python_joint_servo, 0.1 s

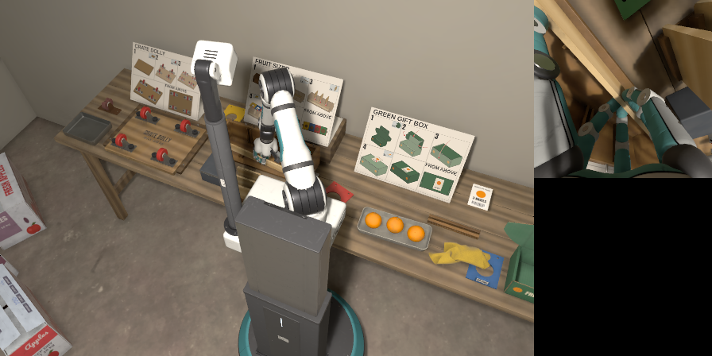R joints -40 47 109 20 17 -69, 440 357 78, 3 16 -99, -1 99 16, 82, tips 0 -119 127, 10 -3 147, 10 11 149, -10 10 149, -9 -3 147. Torso joints 824. Base. Camera -729 -339 1653, 54 32 -78, 44 -90 -7
arm.servo_j([-0.703, 0.827, 1.897, 0.344, 0.302, -1.201])
arm.gripper.move(0.082)
arm.move_thumb(0.000, -0.119, 0.127)
arm.move_index(0.010, -0.003, 0.147)
arm.move_middle(0.010, 0.011, 0.149)
arm.move_ring(-0.010, 0.010, 0.149)
arm.move_little(-0.009, -0.003, 0.147)
torso.move(0.824)
base.move(0.000, 0.000, 0.000)

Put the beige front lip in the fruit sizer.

arm.servo_j([-0.719, 0.849, 1.872, 0.223, 0.315, -1.072])
arm.gripper.move(0.067)
arm.move_index(-0.001, 0.000, 0.141)
arm.move_middle(0.003, 0.006, 0.145)
arm.move_ring(-0.002, 0.005, 0.145)
arm.move_little(0.001, 0.000, 0.142)
